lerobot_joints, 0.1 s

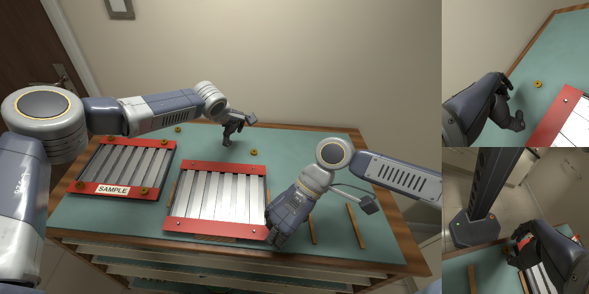R joints 65 81 -102 108 115 -76 -87, 311 -178 922, 0 0 -100, -57 82 0, 36, tips 15 21 124, 24 72 125, 7 73 125, -10 40 66, -22 39 59. L joints 0 94 -110 55 92 -42 25, 623 -93 959, -3 -2 -100, -82 58 1, 34, tips 16 -13 109, 15 -80 110, 6 -44 74, -10 -40 66, -22 -39 59. Torso joints 593. Base. Camera 115 -8 1455, 69 -5 -72, -8 -100 0
{"right_j1.pos": 64.6, "right_j2.pos": 81.5, "right_j3.pos": -102.4, "right_j4.pos": 108.1, "right_j5.pos": 115.3, "right_j6.pos": -76.3, "right_j7.pos": -87.1, "right_grip.pos": 38, "right_thumb_x.pos": 14.9, "right_thumb_y.pos": 21.3, "right_thumb_z.pos": 124.2, "right_index_x.pos": 23.8, "right_index_y.pos": 71.8, "right_index_z.pos": 125.3, "right_middle_x.pos": 6.6, "right_middle_y.pos": 73.2, "right_middle_z.pos": 124.9, "right_ring_x.pos": -9.8, "right_ring_y.pos": 40.4, "right_ring_z.pos": 65.7, "right_little_x.pos": -21.6, "right_little_y.pos": 39.2, "right_little_z.pos": 59.5, "left_j1.pos": 0.4, "left_j2.pos": 94.5, "left_j3.pos": -109.7, "left_j4.pos": 55.3, "left_j5.pos": 91.6, "left_j6.pos": -41.9, "left_j7.pos": 25.1, "left_grip.pos": 35, "left_thumb_x.pos": 15.6, "left_thumb_y.pos": -13.2, "left_thumb_z.pos": 109.2, "left_index_x.pos": 15.4, "left_index_y.pos": -79.8, "left_index_z.pos": 110.2, "left_middle_x.pos": 6.1, "left_middle_y.pos": -43.6, "left_middle_z.pos": 74.1, "left_ring_x.pos": -10.2, "left_ring_y.pos": -40.5, "left_ring_z.pos": 66.2, "left_little_x.pos": -21.6, "left_little_y.pos": -39.2, "left_little_z.pos": 59.5, "t1.pos": 593.4, "forward.pos": 0.0, "left.pos": 0.0, "turn_left.pos": 0.0}

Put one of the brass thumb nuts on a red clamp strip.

{"right_j1.pos": 64.6, "right_j2.pos": 81.5, "right_j3.pos": -102.5, "right_j4.pos": 108.2, "right_j5.pos": 115.3, "right_j6.pos": -76.3, "right_j7.pos": -87.1, "right_grip.pos": 39, "right_thumb_x.pos": 15.0, "right_thumb_y.pos": 20.3, "right_thumb_z.pos": 124.4, "right_index_x.pos": 23.8, "right_index_y.pos": 73.0, "right_index_z.pos": 125.2, "right_middle_x.pos": 6.8, "right_middle_y.pos": 73.9, "right_middle_z.pos": 125.0, "right_ring_x.pos": -9.9, "right_ring_y.pos": 40.0, "right_ring_z.pos": 66.4, "right_little_x.pos": -21.6, "right_little_y.pos": 39.2, "right_little_z.pos": 60.0, "left_j1.pos": -3.1, "left_j2.pos": 90.5, "left_j3.pos": -104.0, "left_j4.pos": 44.6, "left_j5.pos": 97.4, "left_j6.pos": -44.0, "left_j7.pos": 5.2, "left_grip.pos": 35, "left_thumb_x.pos": 15.8, "left_thumb_y.pos": -13.2, "left_thumb_z.pos": 109.2, "left_index_x.pos": 15.8, "left_index_y.pos": -80.1, "left_index_z.pos": 110.2, "left_middle_x.pos": 6.1, "left_middle_y.pos": -43.8, "left_middle_z.pos": 73.8, "left_ring_x.pos": -10.3, "left_ring_y.pos": -40.2, "left_ring_z.pos": 66.2, "left_little_x.pos": -21.6, "left_little_y.pos": -39.4, "left_little_z.pos": 59.9, "t1.pos": 593.5, "forward.pos": 0.0, "left.pos": 0.0, "turn_left.pos": 0.0}
